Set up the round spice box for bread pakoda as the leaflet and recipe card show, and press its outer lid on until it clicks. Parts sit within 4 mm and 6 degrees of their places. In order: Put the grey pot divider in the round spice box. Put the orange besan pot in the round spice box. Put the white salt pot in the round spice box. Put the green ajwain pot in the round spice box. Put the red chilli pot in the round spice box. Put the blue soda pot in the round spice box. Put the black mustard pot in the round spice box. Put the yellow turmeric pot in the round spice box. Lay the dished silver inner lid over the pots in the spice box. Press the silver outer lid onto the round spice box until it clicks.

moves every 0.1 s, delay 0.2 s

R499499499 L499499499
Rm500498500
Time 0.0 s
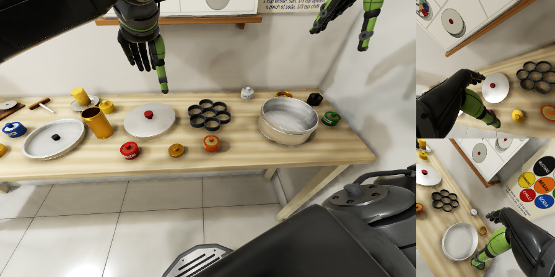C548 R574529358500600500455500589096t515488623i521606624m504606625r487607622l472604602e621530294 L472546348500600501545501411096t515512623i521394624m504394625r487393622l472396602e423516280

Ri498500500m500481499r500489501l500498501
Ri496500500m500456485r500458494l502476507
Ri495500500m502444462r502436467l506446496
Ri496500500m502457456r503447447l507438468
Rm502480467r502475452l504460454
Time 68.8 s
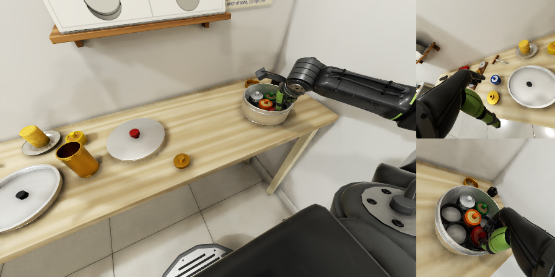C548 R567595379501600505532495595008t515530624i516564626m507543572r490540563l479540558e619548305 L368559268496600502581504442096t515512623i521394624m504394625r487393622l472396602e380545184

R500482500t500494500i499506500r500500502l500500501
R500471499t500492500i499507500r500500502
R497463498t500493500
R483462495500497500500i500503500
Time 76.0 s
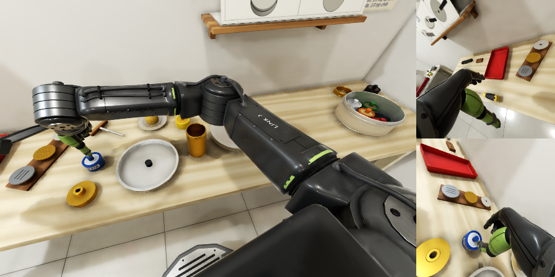C548 R415589324497600503421496561020t515522624i515571626m507544574r490540566l479539559e510552331 L368559268497600502581504442096t515512623i521394624m504394625r487393622l472396602e380545184

hold
hold
R502499499
R503499499
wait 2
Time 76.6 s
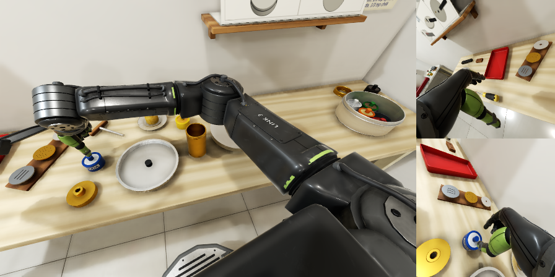C548 R415589324496600503421495561020t515522624i515571626m507544574r490540566l479539559e510552331 L368559268497600502581504442096t515512623i521394624m504394625r487393622l472396602e380545184

hold
R502502498
R503507497
R503512497
R503514497
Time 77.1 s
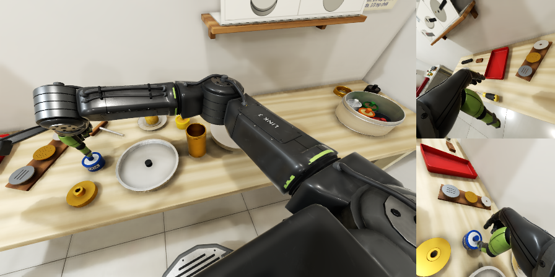C548 R416590323496600503421496561020t515522624i515571626m507544574r490540566l479539559e511553331 L368559268497600502581504442096t515512623i521394624m504394625r487393622l472396602e380545184

R502511498
R501506499
R501502500
hold
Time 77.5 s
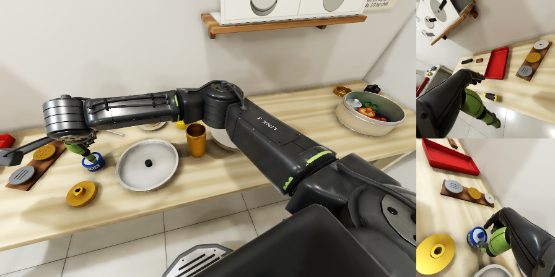C548 R416596323496600503421495561020t515522624i515571626m507544574r490540566l479539559e511556331 L368559268497600502581504442096t515512623i521394624m504394625r487393622l472396602e380545184

hold
Rt500505500i500494500
hold
Rt500505500i500494500
Rt500504500i500494500
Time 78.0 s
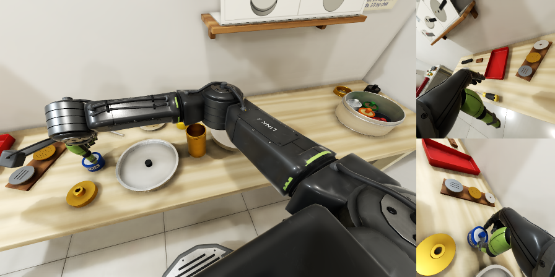C548 R416596323496600503421495561017t515524624i515569626m507544574r490540566l479539559e511556331 L368559268497600502581504442096t515512623i521394624m504394625r487393622l472396602e380545184

Rt500504500i500494500
Rt500504500i500494500
Rt500504500i501494500
Rt500504500i501494500
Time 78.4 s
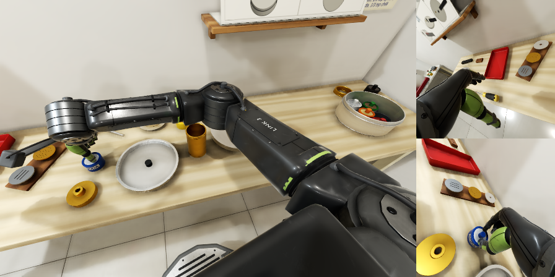C548 R416596323496600503421496561009t515529624i515562626m507544574r490540566l479539559e511556331 L368559268497600502581504442096t515512623i521394624m504394625r487393622l472396602e380545184

Rt500504500i500498499
Rt500504499i501494498r500500499
Rt501509497i502489496m500500497r500500497l500500498
Rt502514495i503484494l501500497
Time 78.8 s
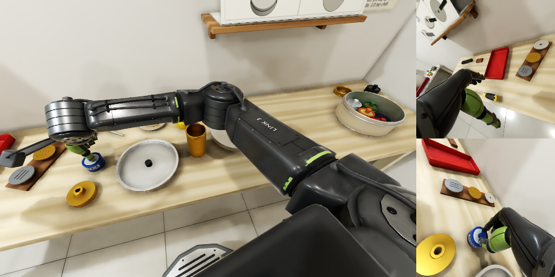C548 R416596323496600503421495561004t515531625i516558626m507544574r490540566l479539559e511556331 L368559268497600502581504442096t515512623i521394624m504394625r487393622l472396602e380545184

Rm500500497r500500497
Rt501515496m500500497r500500497l501501497
Rm500500497r500500497
Rm500500497r500500497l500500498
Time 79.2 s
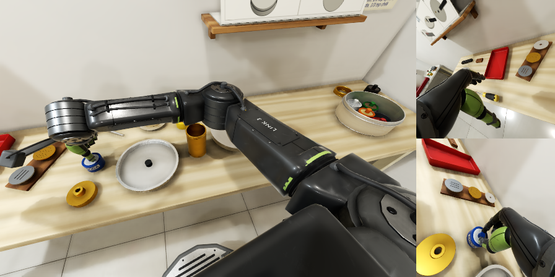C548 R416596323496600503421496561003t515532624i516557625m507544571r490540563l479539557e511556331 L368559268497600502581504442096t515512623i521394624m504394625r487393622l472396602e380545184

Rm500500497r500500497l500500498
R502494499
R502486500t502514495m500500497r500501497l500501498
R507476502500501500500
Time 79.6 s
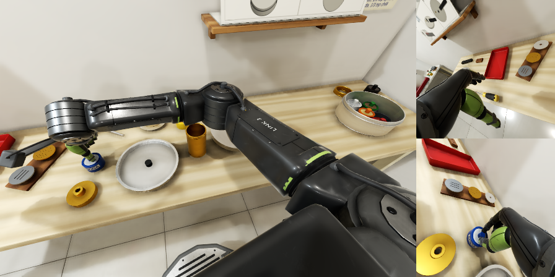C548 R416596323496600503421496561003t515533624i517557625m507544568r490540560l479540554e511556331 L368559268497600502581504442096t515512623i521394624m504394625r487393622l472396602e380545184

R515467505500503500500m500500497l500501498
R527464508500505500500
R538465512500506500500m500501498r499501499l500501499
R545469514500507500500e532483514
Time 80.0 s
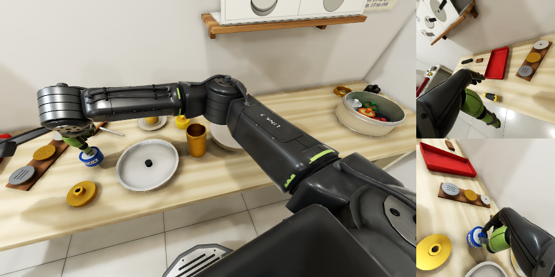C548 R419588324497600503422496563003t515532624i517557625m507544565r490541557l479541552e513552333 L368559268497600502581504442096t515512623i521394624m504394625r487393622l472396602e381545184

R549474516500507500500e535485513
R551478516500508499500i502486495r500502499e539489512
R553482516499509499500e541493510
R554484516500510500500
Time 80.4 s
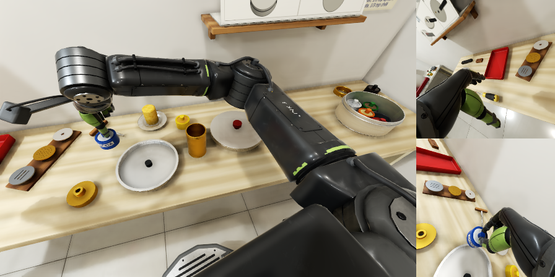C548 R439574331496600503430495571003t515532624i517557625m507545563r490542556l478542551e531545340 L368559268497600502581504442096t515512623i521394624m504394625r487393622l472396602e380545184

R554487516500511500500
R555489516500511499500
R555490516499512499500
R555492515499512499500e545498498
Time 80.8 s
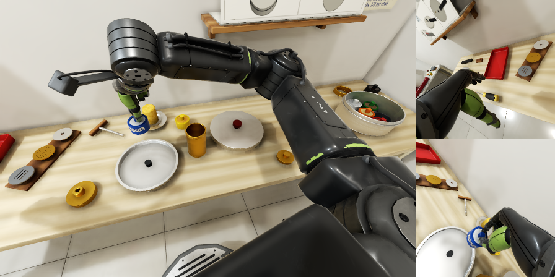C548 R461567338496600504442495581003t515533624i517557626m507545563r490543556l478542551e549543343 L368559268497600502581504442096t515512623i521394624m504394625r487393622l472396602e380545184

R556494515500512499500e545496494
R556495515500513500500e546498491
R556496514500513500500
R556496514500514499500
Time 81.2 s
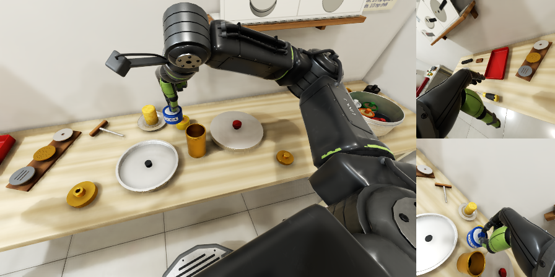C548 R482565344498600504455495589003t515533624i517557626m507545563r490543556l478542551e564543341 L368559268497600502581504442096t515512623i521394624m504394625r487393622l472396602e380545183

R556498514500514499500
R556499513499514500500
R556499513500514500500t503514496
R556499513500514499500
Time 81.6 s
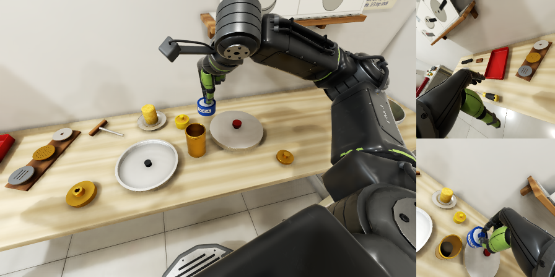C548 R505564351499600505474495596003t515533624i517557626m507545563r490543556l478542551e584544336 L368559268497600503581504442096t515512623i521394624m504394625r487393622l472396602e380545184

R556500512500514499500
R556501511500515500500
R556501511500515500500
R556501511500514500500
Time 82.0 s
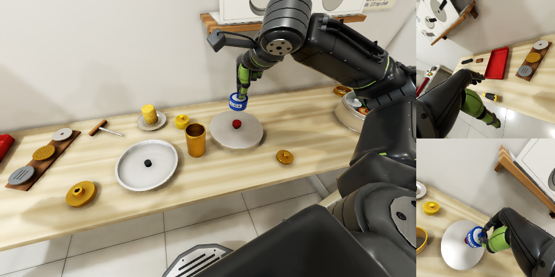C548 R529564357500600505494495600003t516533624i517557626m507545563r490543556l478542551e601545325 L368559268497600503581504442096t515512623i521394624m504394625r487393622l472396602e380545183

R556501510500514499500
R556501510500514499500
R555502510500514500500
R556502509500514500500
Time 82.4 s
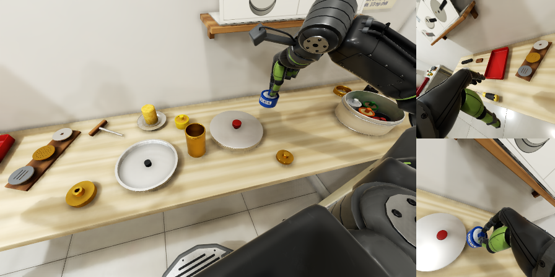C548 R555565362501600504518495598003t516533624i517557626m507545563r490543556l478542551e618546306 L368559268497600503581504442096t515512623i521394624m504394625r487393622l472396602e380545184

R556502508500514500500
R556502508500514499500e513500473
R556502507501513499500e509500476
R555503507501513500500e508501478
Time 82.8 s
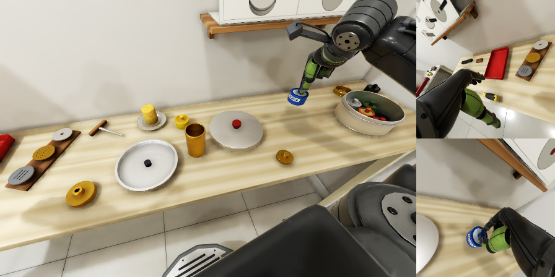C548 R576566366501600504536496593003t516533624i517557626m507545563r490543556l478542551e623545296 L368559268496600503581504442096t515512623i521394624m504394625r487393622l472396602e380545184

R556503507500512500500
R556503506500512500500
R555503505500512499500
R555503506500511499500
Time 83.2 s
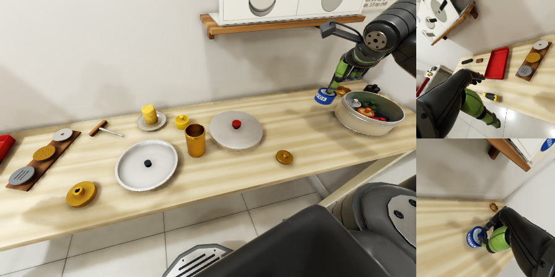C548 R601567370502600504553496585003t516533624i517557626m507545563r490543556l478542551e627545286 L368559268496600503581504442096t515512623i521394624m504394625r487393622l472396602e380545184

R555503505500510499500
R555503505501510500500
R555504505501509500500
R555505504500508499500e500503503
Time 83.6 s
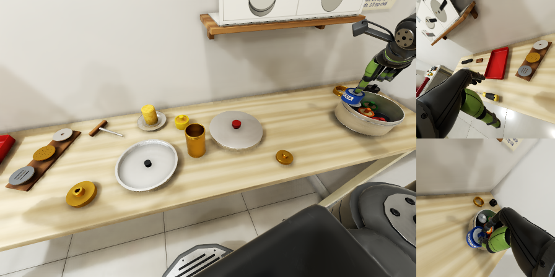C548 R625569372503600503566496575003t516533624i517557626m507545563r490543556l478542551e628544282 L368559268496600503581504442096t515512623i521394624m504394625r487393622l472396602e380545184

R555506504500508499500
R551506505501507499500
R545507505500505499500
R536506505500504499500
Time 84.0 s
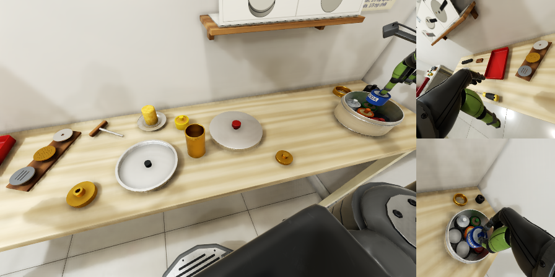C548 R649572374503600503575496566003t516533624i517557626m507545563r490543556l478542551e628545282 L368559268496600503581504442096t515512623i521394624m504394625r487393622l472396602e379545183

R525505504501503499500
R514503503
R505501502
hold
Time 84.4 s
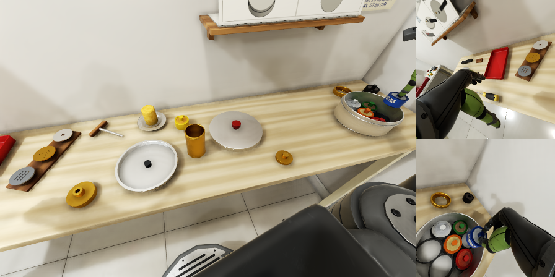C548 R666575376503600503579496561003t517533624i517557626m507545563r490543556l478542551e626545287 L368559268496600502581504442096t515512623i521394624m504394625r487393622l472396602e379545183

Rt501514496
hold
hold
R498498500
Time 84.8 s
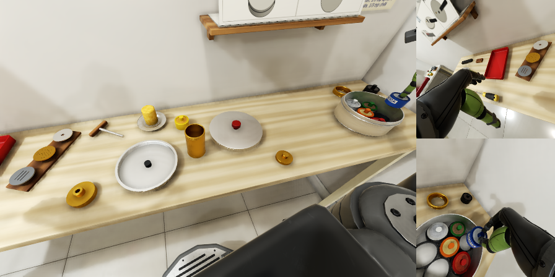C548 R667576376504600503579495561003t516533624i517557626m507545563r490543556l478542551e626545287 L368559268496600503581504442096t515512623i521394624m504394625r487393622l472396602e379545183

R497498501
R496498501
hold
hold
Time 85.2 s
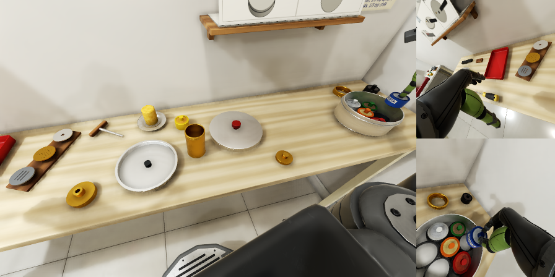C548 R666576377504600503579495561003t516533624i516557626m507545563r490543556l478542551e626545287 L368559268496600502581504442096t515512623i521394624m504394625r487393622l472396602e379545183

R500499500
R501502499
R503507499
R502514499
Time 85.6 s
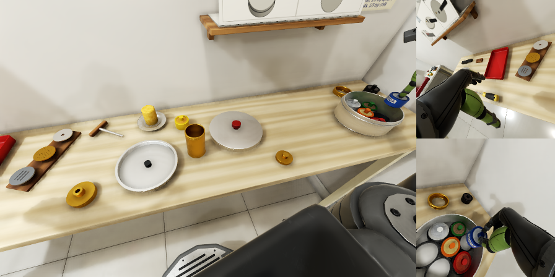C548 R667576377504600503579495561003t516533624i516557626m507545563r490543556l478542551e626545287 L368559268496600502581504442096t515512623i521394624m504394625r487393622l472396602e379545183

R500519500
R499521500
R500521500
R499517500t500514495
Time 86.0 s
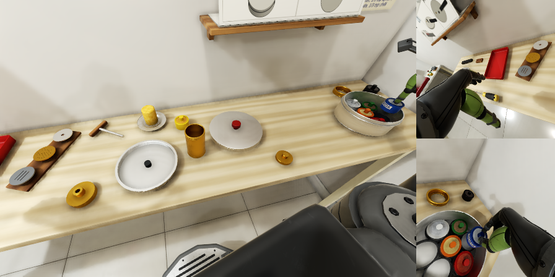C548 R668584376504600503579495561003t516533624i516557626m507545563r490543556l478542551e627545286 L368559268496600502581504442096t515512623i521394624m504394625r487393622l472396602e379545183

R499512500
R499509500
R499508500
R499507500
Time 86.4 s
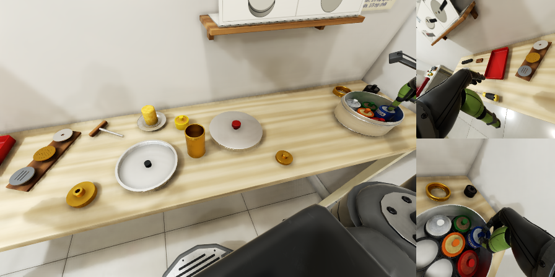C548 R668591376504600503579495561003t516533624i516557626m507545563r490543556l478542551e627545285 L368559268496600502581504442096t515512623i521394624m504394625r487393622l472396602e379545183

R499507500
R498507501
R498506501t501511497i501489496
Rt500504499i500496499
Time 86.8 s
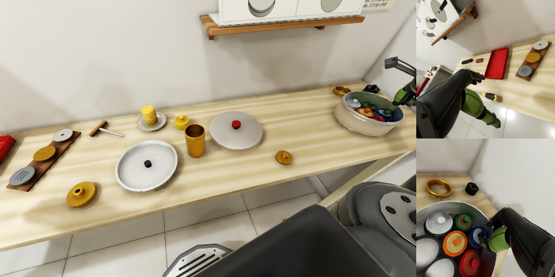C548 R668595376504600503579495561003t516533624i516557626m507545563r490543556l478542551e627545285 L368559268496600503581504442096t515512623i521394624m504394625r487393622l472396602e379545183

Rt500499500i500501500
R499498500t500497500i500503500
Rt500496500i500504500
hold
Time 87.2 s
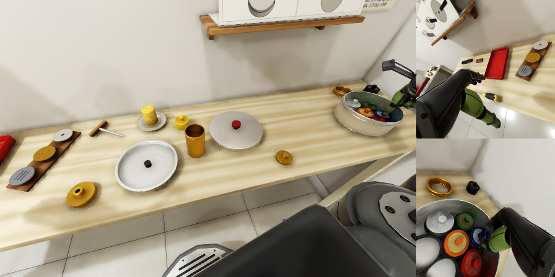C548 R668596376504600503579495561006t515531624i516559626m507545563r490543556l478542551e627545285 L368559268496600502581504442096t515512623i521394624m504394625r487393622l472396602e379545183

Ri500505500m500500502r500499501l500499501
Rt500501500i499503500m500501504r500499502l500500503
Rt500501500m500499506r500498506l501498505
Rm500497506r500499504l500499503
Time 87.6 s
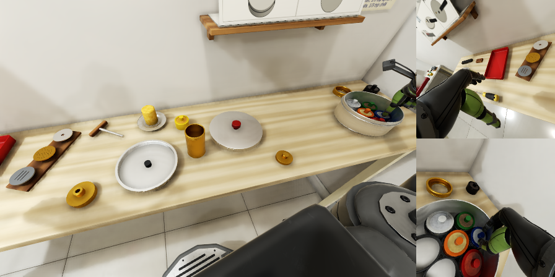C548 R668596376504600503579495561011t515528624i516563626m507545564r490542556l478541552e627545285 L368559268496600503581504442096t515512623i521394624m504394625r487393622l472396602e379545183

R499499500m500498505r500497505l501498505
Rm499500505r500498504
Rl501499503
Rm500500502r500500502l500500502
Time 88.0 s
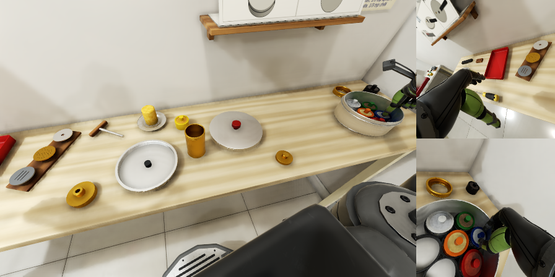C548 R668596376504600503579495561009t515529624i515564626m507543571r490540562l478539557e627545285 L368559268496600503581504442096t515512623i521394624m504394625r487393622l472396602e379545183

Rm500500501
R499497500r500501501
R499491500r500501501
R499482500t500495500i500505499r500501501
R499471500t500493500i500507499
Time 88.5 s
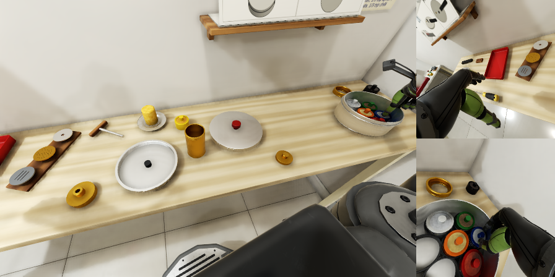C548 R668595376504600503579495561010t515529624i515564626m506543574r490540565l478539560e627545285 L368559268496600502581504442096t515512623i521394624m504394625r487393622l472396602e379545183

R496462500e499502502
R483461500i500504500e500502503
R468464501499499500500
R457473501500498500500
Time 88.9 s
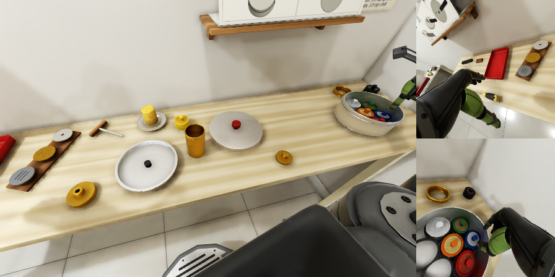C548 R667584376504600504579495561018t515523624i515570625m506544574r490540566l478539560e627545285 L368559268496600503581504442096t515512623i521394624m504394625r487393622l472396602e379545183

R450484500500497500500
R447492500499497500500
R446496500499497500500
R445498501499497501500
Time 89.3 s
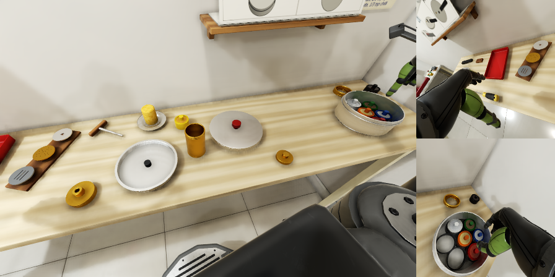C548 R648572376504600504577495563020t515522624i515571625m506544574r490540566l478539560e627544284 L368559268496600503581504442096t515512623i521394624m504394625r487393622l472396602e379545184

R445499501499497501500
R445499501500497501500
R445499501500497500500
R446498500499497500500
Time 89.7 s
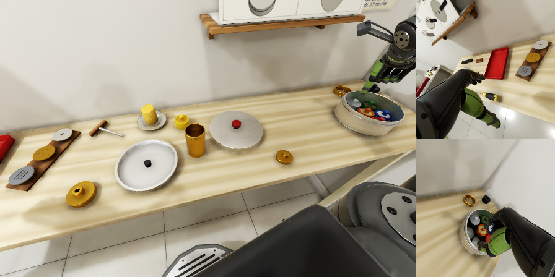C548 R625571376504600503575495566020t515522624i515571625m506544574r490540566l478539560e626544287 L368559268496600502581504442096t515512623i521394624m504394625r487393622l472396602e379545184

R447498501499497501500
R451498501
R457498501500499500500
R468498500500499500500
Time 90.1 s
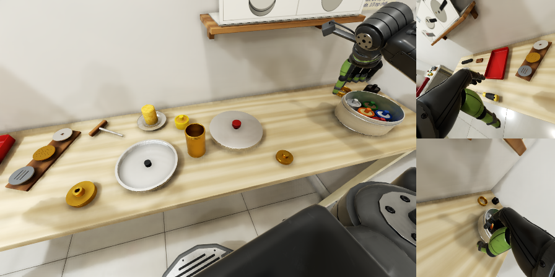C548 R605571375503600503572495569020t515522624i515571625m506544574r490540566l478539560e624545293 L368559268496600502581504442096t515512623i521394624m504394625r487393622l472396602e380545184

R478499500
R489499500
hold
hold
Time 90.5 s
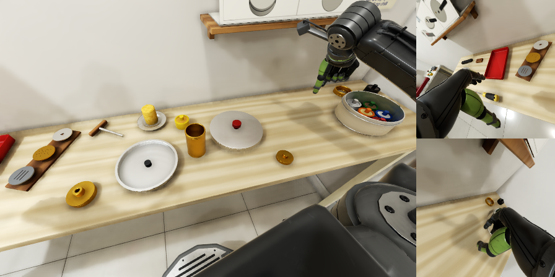C548 R591570375503600504571495570020t515522624i515571625m506544574r490540566l478539560e621546301 L368559268496600502581504442096t515512623i521394624m504394625r487393622l472396602e380545183

hold
hold
hold
R501500500
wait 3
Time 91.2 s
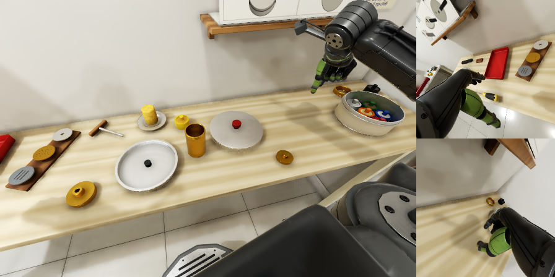C548 R591570375503600504571495570020t515522624i515571625m506544574r490540566l478539560e621546301 L368559268496600502581504442096t515512623i521394624m504394625r487393622l472396602e380545183

B499497500
B497488500
B495475500
B493462501
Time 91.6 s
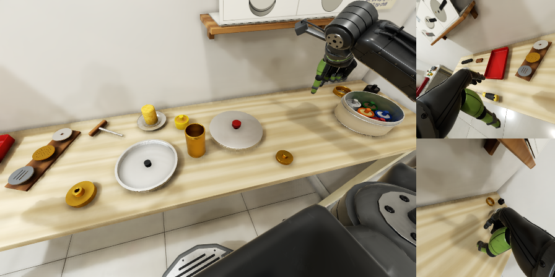C548 R591570375504600504571495570020t515522624i515571625m506544574r490540566l478539560e622546302 L368559268497600503581504442096t515512623i521394624m504394625r487393622l472396602e381545184

B490451501
B489445500
B488442500
R498498499 B488443501
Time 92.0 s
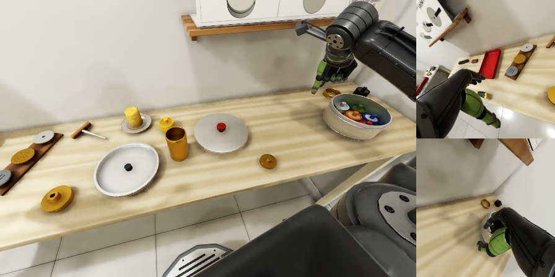C548 R591571375503600503571495570020t515522624i515571625m506544574r490540566l478539560e621546301 L368559268496600502581504442096t515512623i521394624m504394625r487393622l472396602e380545184

B489447501
B491455500
B493465500
B496477500
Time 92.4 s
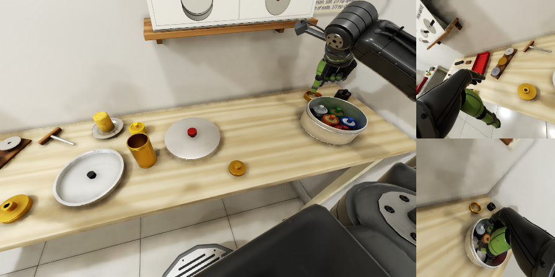C548 R590570375503600504571496570020t515522624i515571625m506544574r490540566l478539560e617546300 L368558268496600502581505442096t515512623i521394624m504394625r487393622l472396602e376545183

hold
hold
hold
hold
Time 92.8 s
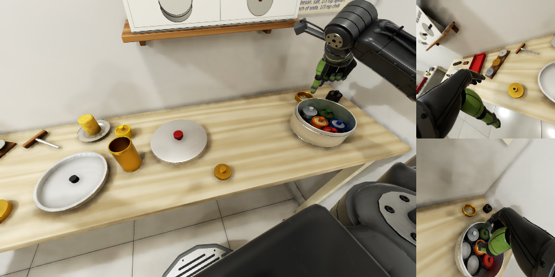C548 R590570375503600504571495570020t515522624i515571625m506544574r490540566l478539560e620546301 L367559267496600502581504442096t515512623i521394624m504394625r487393622l472396602e379545183

hold
hold
hold
hold
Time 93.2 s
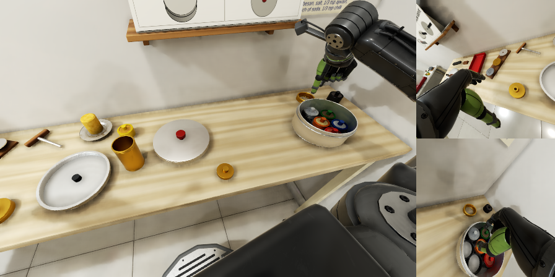C548 R591570375503600503571495570020t515522624i515571625m506544574r490540566l478539560e620546301 L368559268496600502581504442096t515512623i521394624m504394625r487393622l472396602e379545183

hold
R510501501
R522504503500499500500
R534508507500498500500
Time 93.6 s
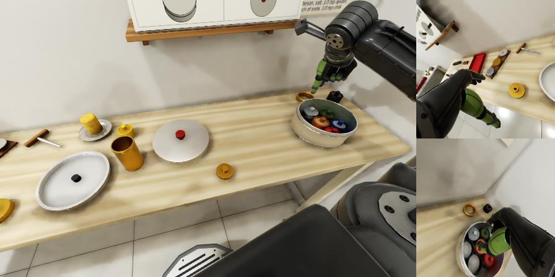C548 R592570375503600504571495570020t515522624i515571625m506544574r490540566l478539560e621546300 L368559268496600502581504442096t515512623i521394624m504394625r487393622l472396602e380545184

R541511510500498500500
R544513516500497500500
R544514522500496500500
R542515527501496500500
